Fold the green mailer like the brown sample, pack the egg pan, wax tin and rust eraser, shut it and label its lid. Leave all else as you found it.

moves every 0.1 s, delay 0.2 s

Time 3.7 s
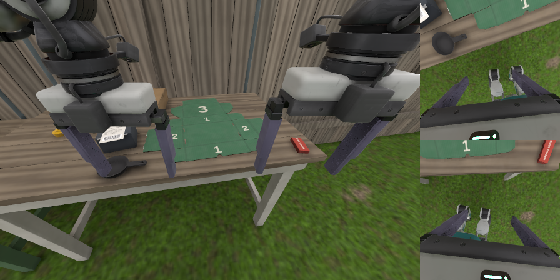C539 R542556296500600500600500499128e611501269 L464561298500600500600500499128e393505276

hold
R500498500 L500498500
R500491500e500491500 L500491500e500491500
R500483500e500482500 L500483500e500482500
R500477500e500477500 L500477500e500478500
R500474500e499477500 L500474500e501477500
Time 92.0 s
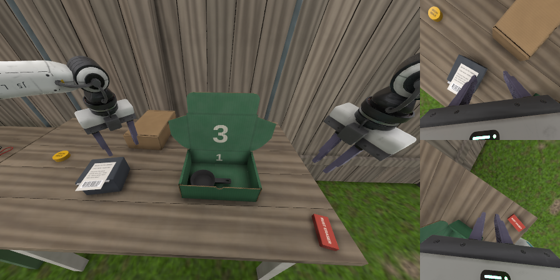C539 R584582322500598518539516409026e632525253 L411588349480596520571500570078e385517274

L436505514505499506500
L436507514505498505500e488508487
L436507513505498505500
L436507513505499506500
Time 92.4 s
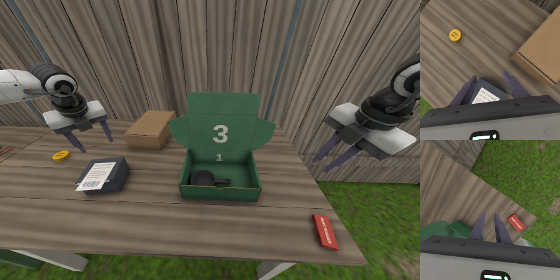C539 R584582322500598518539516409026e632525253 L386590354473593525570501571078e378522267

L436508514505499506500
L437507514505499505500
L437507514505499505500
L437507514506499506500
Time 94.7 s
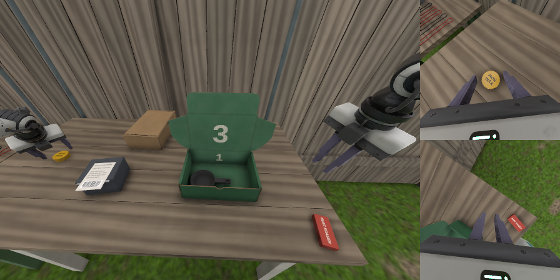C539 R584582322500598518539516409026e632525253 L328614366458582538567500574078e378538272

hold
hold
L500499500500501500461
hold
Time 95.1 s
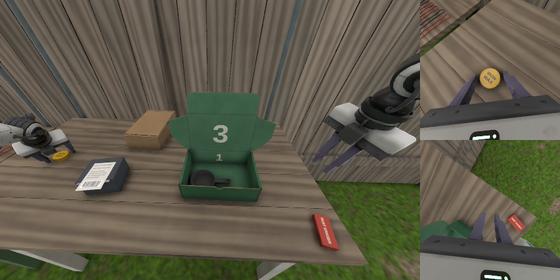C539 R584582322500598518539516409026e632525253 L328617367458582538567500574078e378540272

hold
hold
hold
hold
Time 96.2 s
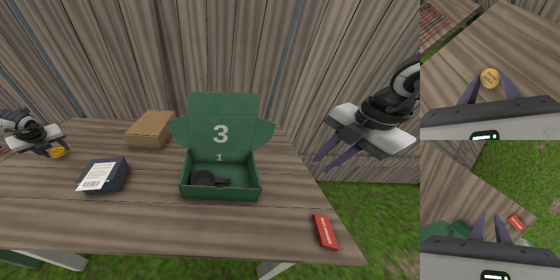C539 R584582322500598518539516409026e632525253 L329603366458582539568500573056e376534268

L552486485500512500500
L560493483500513500500
L562495483499514500500
L563497483499514500500
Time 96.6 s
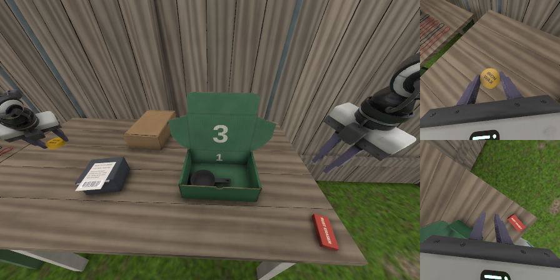C539 R584582322500598518539516409026e632525253 L346595362463581545577500564056e370531256

L563497482499514499500
L563497482499514499500
L563496482500514499500
L564497482500515499500
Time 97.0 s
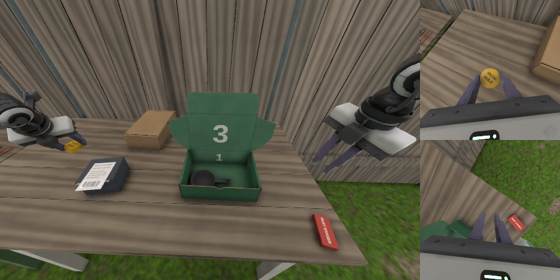C539 R584582322500598518539516409026e632525253 L373592354473582551589501546056e367533248

L564497482499515499500
L564497482499514499500e503492507
L564497482499514499500
L564496482499515500500
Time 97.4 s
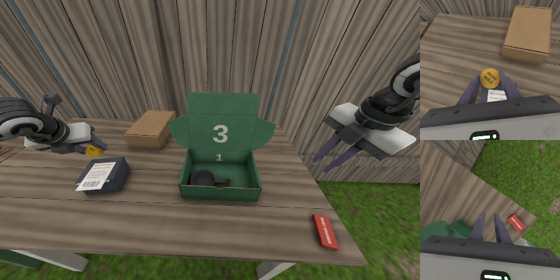C539 R584582322500598518539516409026e632525253 L400590347484582556596501527056e367532249

L563497482499515500500
L564497485500514499500e513485524
L565498488500514499500
L565499494499515499500
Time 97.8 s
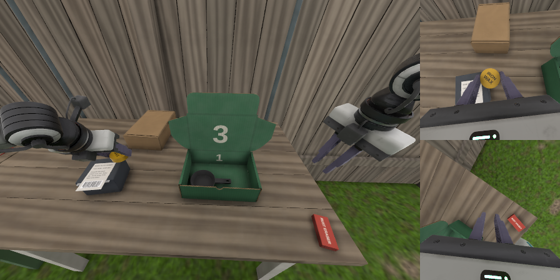C539 R584582322501598518539516409026e632525253 L427589339496582557600501506056e371527257

L565502500499515499500
L565503506500515500500e534486540
L565504509500514500500e538487539
L564503511500514499500e540492536
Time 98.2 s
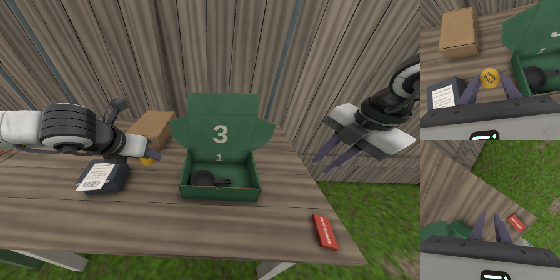C539 R584582322501598518539516409026e632525253 L456589337509582556599501484056e383520274

L564503512500514499500e540497533
L564504512500515499500e542500530
L564504511501515499500e543502526
L564504511501514499500
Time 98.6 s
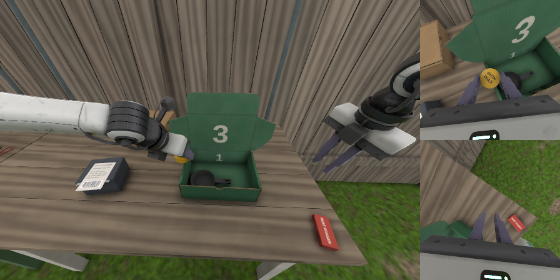C539 R584582322501598518539516409026e632525253 L484591342520583553593500464056e402518289

L559503511501513499500
L537501507500508500500
L512500503500503500500
hold
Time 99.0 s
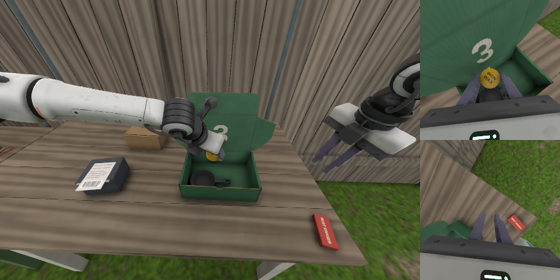C539 R584582322501598518539516409026e631525253 L510592346530583548584500446056e419519297

L498499501501500499500
hold
hold
hold
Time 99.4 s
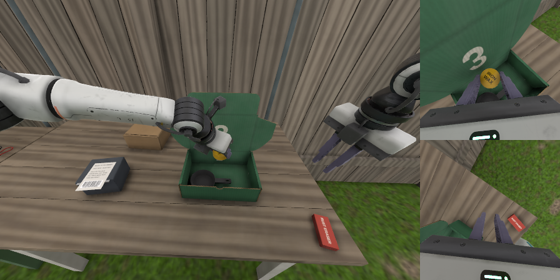C539 R584582322500598518539516409026e632525253 L511592347531582548584500445056e418520297

L499520501
L499540501
L500548501
L500544500
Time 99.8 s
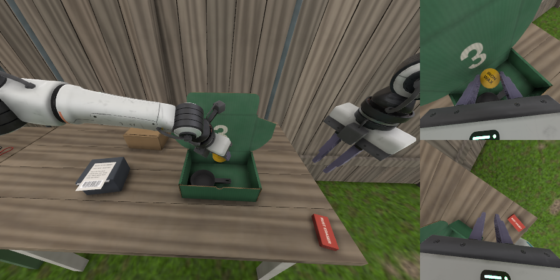C539 R584582322500598518539516409026e632525253 L510603347531582548584500445056e419524299

L500536499
L500525499500500500510
L500512500
L500504500
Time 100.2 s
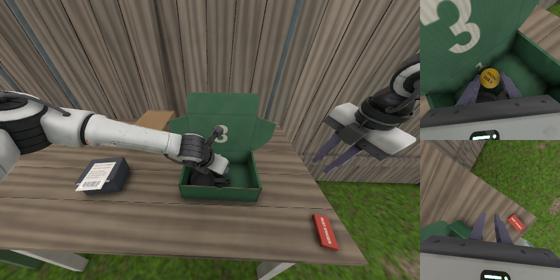C539 R584582322500598518539516409026e632525253 L510616347531582548584500445056e421534301

hold
hold
hold
hold
hold
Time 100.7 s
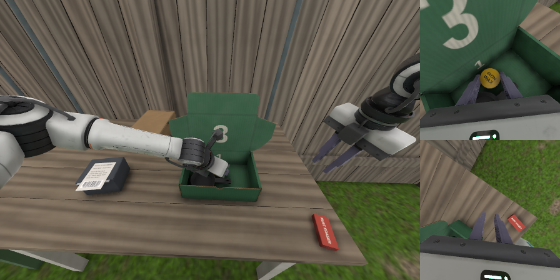C539 R584582322500598518539516409026e632525253 L510617347531582548584500445067e421534301

L500499500
hold
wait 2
R499510480497512505540 L500478500
R498520459493524510540 L500456500
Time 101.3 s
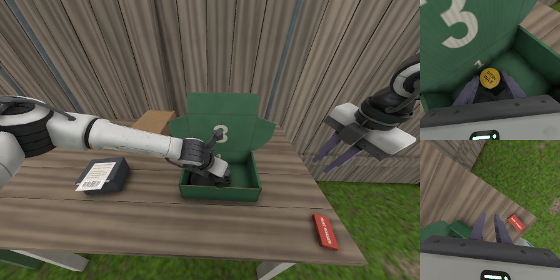C539 R584582322500598518539516409026e632525253 L510617347531582548584500445066e421534301

R499524451492528513540 L500447500e496466493
R498523452492528513540 L497451499499498500500
R497524453492529512540 L480462496496488498500
R497522456492527511527 L460473492492478496500
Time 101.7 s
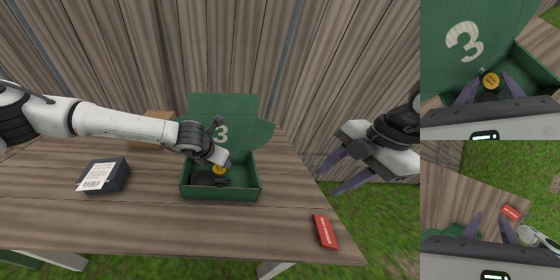C539 R583590306490599510505511401071e637534238 L510600347531582548584500446066e419522298

R498513473495516507500 L445484490489470494500
R499504491498505503500 L439491488488466493500
L436495488487464493500e464494478
R500500500499500500500 L436495487487463493500
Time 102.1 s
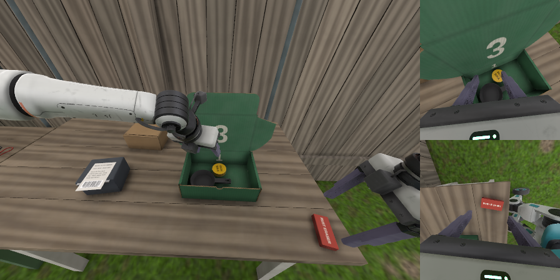C539 R582598291480598507474501404105e639542226 L492589343520586547597489478066e405517291

L436494485487463494500
L436495485487463494500
L437495485487463493500
L437495485487463493500e471504471
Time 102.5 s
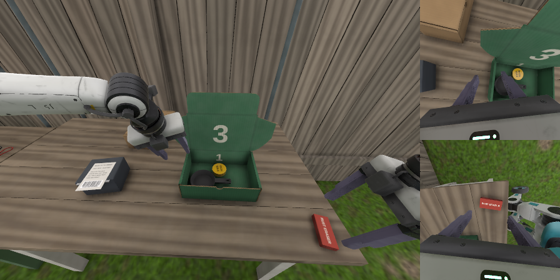C539 R582598291480598506473500404105e639541226 L465586337507592538592479534066e390517280

L437494485487464494500e474505471
L442494486488466494500e478506473
L464497490492478496500
hold
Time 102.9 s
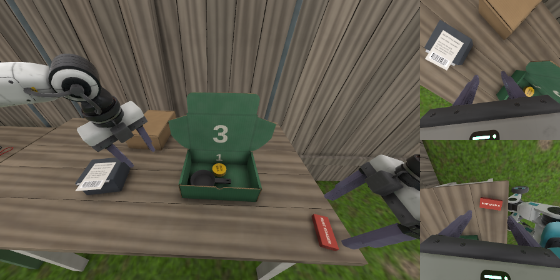C539 R582598291480598506473500404105e639541226 L438583330501598521558482579066e378519267

L498500500
L500500501
hold
hold
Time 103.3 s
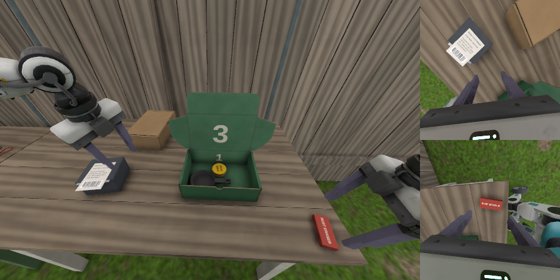C539 R582598291480598506474500404105e639541226 L432582329501599517547485587066e377520265

hold
R501516501
R502533501
R502539500
R502536500
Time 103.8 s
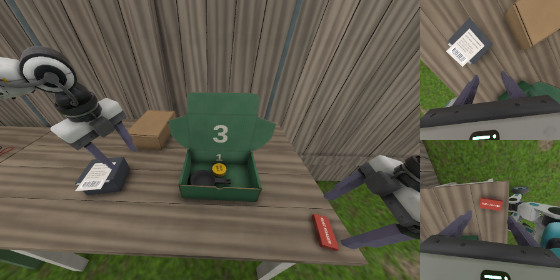C539 R583605291480598506474500404105e639542225 L432582329501599517547485587066e377520266

R501529500
R500521500
R500511500
hold
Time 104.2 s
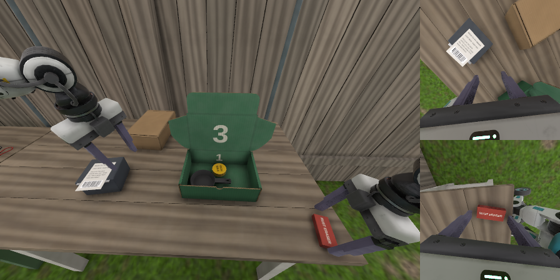C539 R583617291480598506474500404105e639542226 L432582329501599517547485587066e377520266

R500500500
R500500500500500500461
hold
hold
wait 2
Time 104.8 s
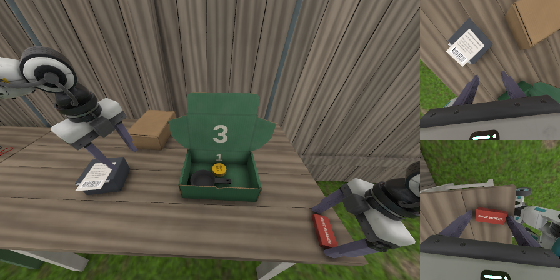C539 R583618291480598506474500404096e639542226 L432582329501599517547485587066e377520266

hold
hold
hold
R500479500
R499458501
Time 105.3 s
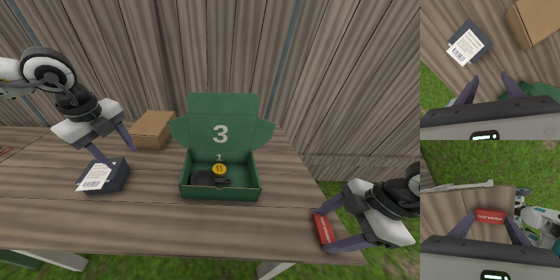C539 R583618291480598506474500404084e639542226 L432582329501599517547485587066e377520266

R495450503
R489455508500499500500
R474470520500497500500e496479539 Le500500500
R459486531500495500500e490469557
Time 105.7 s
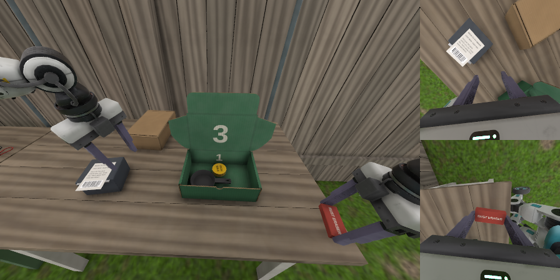C539 R581599293480598506474501403084e639540228 L432582329501599517547485587066e377520266

R452493537500494500500
R450496537500494500500
R450496537501495501500
R450496538501495501500
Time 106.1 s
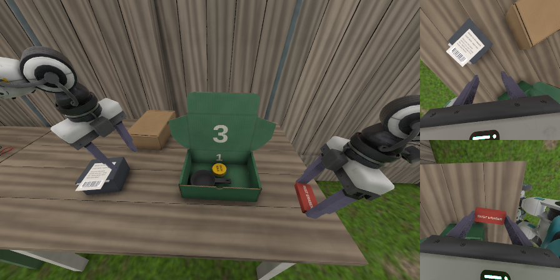C539 R562595307481598503482500402084e631527255 L432582329501599517547485587066e377520266

R450496538501494501500
R450496538501494501500e458490546
R450496538501495501500e455492541
R453496535501495501500e456496535
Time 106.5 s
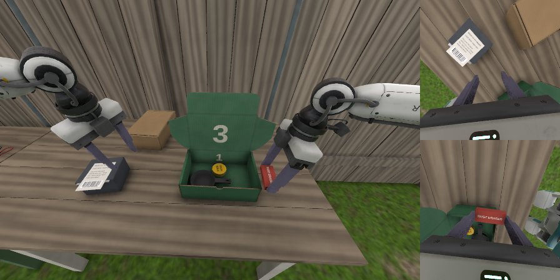C539 R538593325480598501491500400084e614521278 L432583329501599517547485587066e377520266

R471498522
R490500508501499501500
hold
hold
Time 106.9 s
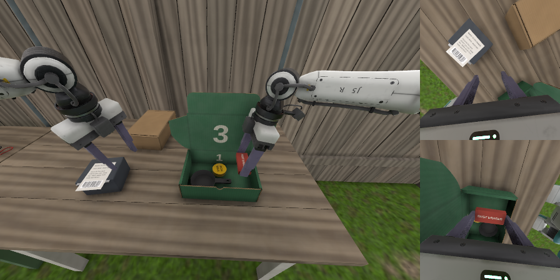C539 R527592333480598501495500400084e601520287 L432583329501599517547485587066e377520266

hold
hold
hold
R500515500
R500530500
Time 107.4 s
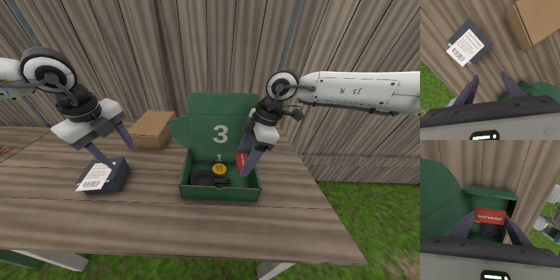C539 R527592333479598501495500400084e602520287 L432583329501599517547485587066e377520266

R500536500
R500534500
R500533500
R500531500
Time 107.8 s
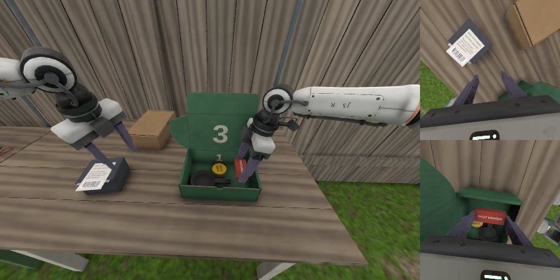C539 R527606333479598501495500400084e601526289 L432583329501599517547485587066e377520266

R500524500
R500515500500499500510e498505502
R501507500500499500509e498499501
Re500500500
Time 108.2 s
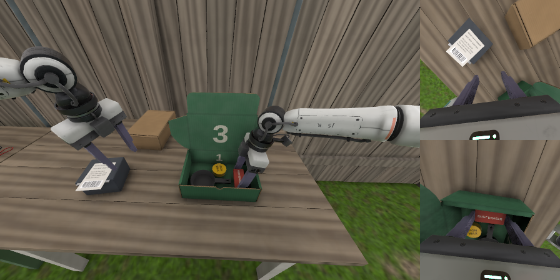C539 R527616333479598501495500400084e601531290 L432583329501599517547485587066e377520266

hold
hold
hold
hold
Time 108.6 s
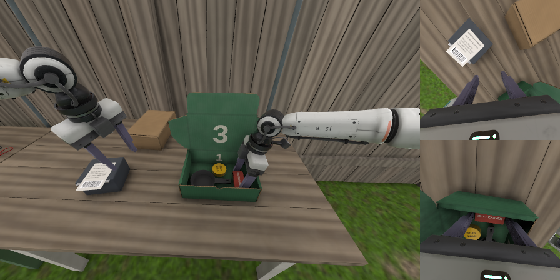C539 R527617333479598501496500400093e601531290 L432583329501599517547485587066e377520266

hold
R500477500 L515499520496492495478
R500455500 L530499539491485490500
R501446501 L538499547489482488500
R504449499500500500460e504476491 L538498547490481487500
R523460497500500500460 L538498547490481487500
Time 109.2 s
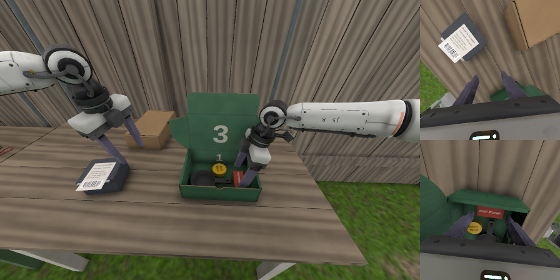C539 R527605333479598501496501400093e602525288 L440582339508599509533489594059e388519279

R545476494500500501460 L535498544491483488500
R560489494 L524499528495489493500
R564494493499500501463 L509499510
R563493495e531507467
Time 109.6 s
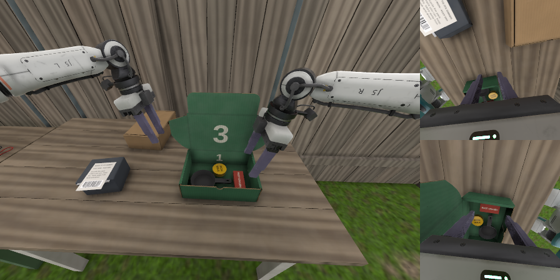C539 R541590331478597502496501400071e614522278 L455581358525597498507500600044e406522293

R559492502500500501500e523505472
R541490523500500501500e503500496
R519487543500500501500
R494485555
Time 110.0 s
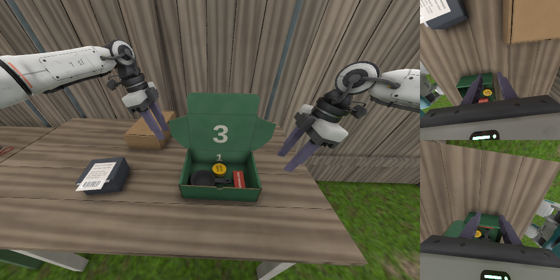C539 R568586334475597502495501400048e623524268 L456581359525597499505500600044e406522293

R480486554500500500500
R482492535
R492498513
R499500502
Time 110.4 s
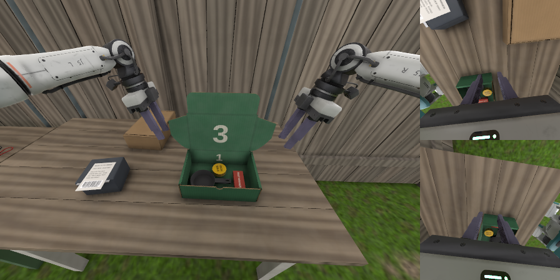C539 R565581353474597501496500400044e609522283 L456581359525597499505500600044e406522293

hold
R499500501
hold
hold
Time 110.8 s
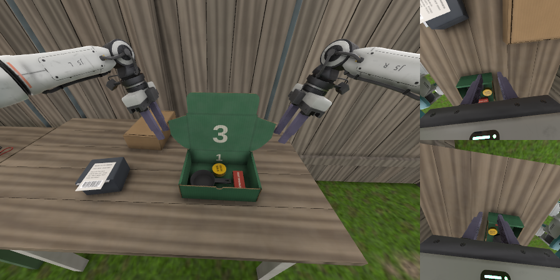C539 R564580354474597502496501400044e608522283 L456581359525597499505500600044e406522293

R499500500
R498500500500500500486 L502500500500500500486
R490500501500499500500 L510500500
R481500502 L519500500
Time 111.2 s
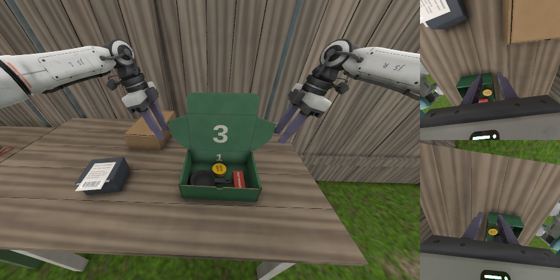C539 R563580354474597502496501400044e608522283 L457581359525597499505500600044e406522293

R476500503499498500500 L523500500500501500500
R477500503499498501461 L523500500500501500469
R486501501 L514500500
R495500500 L505500499
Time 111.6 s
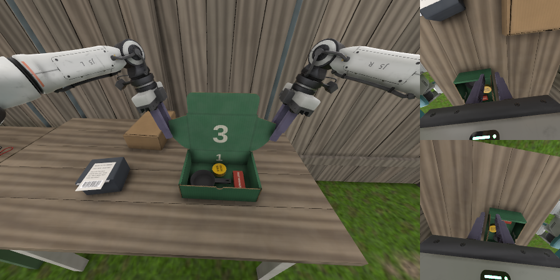C539 R554580355474597500498500400010e603522287 L466581359525597499506500600010e412521295

R498500500 L502500499500500499500
R498500499501502500500 L503500498500498499500
R497500493501515500500e512493489 L503500492500485499500e487492492
R495500486500529500500e520489481 L504500486500471499500e477487485
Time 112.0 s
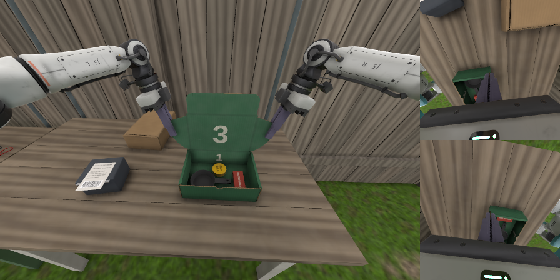C539 R554580355474597502494500400002e603522287 L466581359525597500502500600003e412521295

R493500483501536500500 L506500482500465499500e477485483
R491500483501537500500 L508500482501464499500
R488501484501537501500 L510500483501463499500
R486501485501537501500 L512501484501463499500
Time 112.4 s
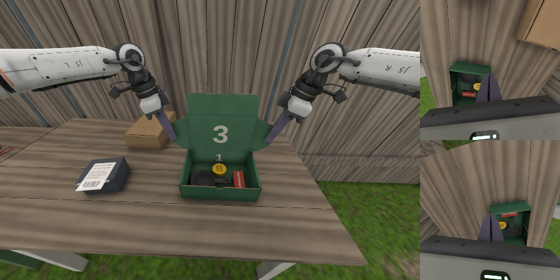C539 R551581348478596517444502417002e612517279 L468581352522597514452498588003e402515288

R485501486502537501500 L514501486502464498500
R483501488502536501500e491481499 L515501487502464498500
R482501490502536502500e484479503 L516501489503464498500
R481502492503536502500 L517502491503464498500e525477500
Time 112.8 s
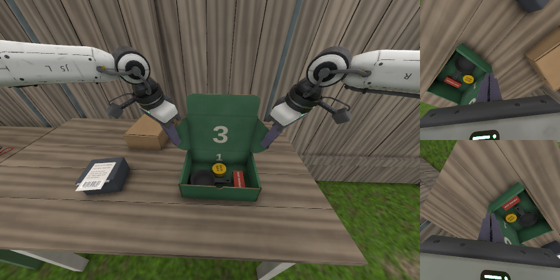C539 R546581343488595528412503453002e611511276 L472582346514596526417498555003e403508285

R481502493503536503500 L518502493504464497500
R482503495504533503500 L516502494505466497500
R486505495508520502500 L508505494509479497500
R490507495512506501500 L498507493513492499500
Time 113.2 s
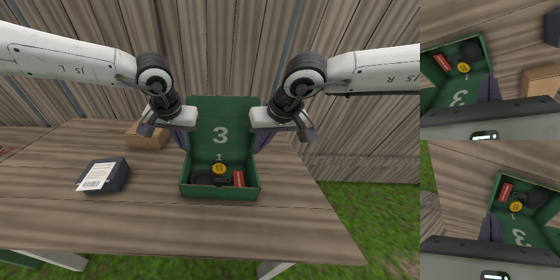C539 R539582340502593536400500505002e601503279 L479583343502594535400500505003e414499286

R491508494513500500500 L494508493514498500500
R492509494513499499500 L493508494514499500500
R492510495514498499500 L493509494514499500500
R493510495514498499500 L493509494514499500500
